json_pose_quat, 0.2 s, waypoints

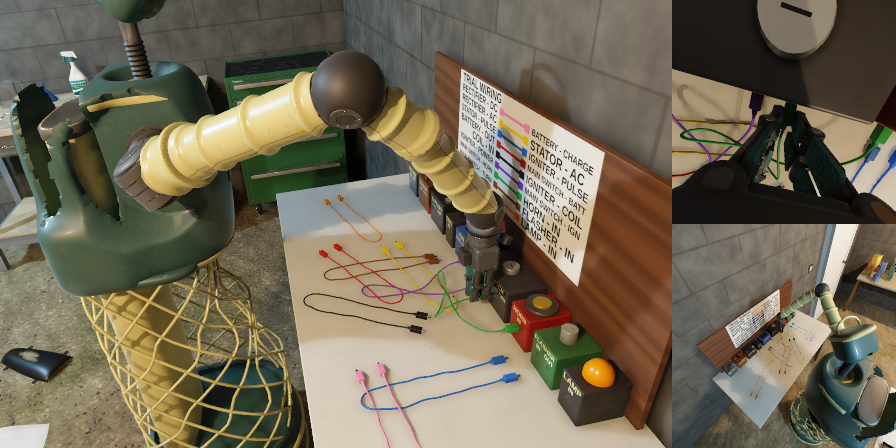R 768 -340 62, 0 0 -100, 2 -100 0, 13. Base. Camera 356 -1246 850, 8 86 -51, 99 -14 -9
{"arm": {"position": [0.768, -0.340, 0.062], "rotation": [0.002, -1.000, -0.008, -0.002], "gripper": 0.013}, "base": [0.000, 0.000, 0.000]}

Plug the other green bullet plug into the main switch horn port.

{"arm": {"position": [0.774, -0.340, 0.062], "rotation": [0.003, -1.000, -0.009, -0.004], "gripper": 0.000}}
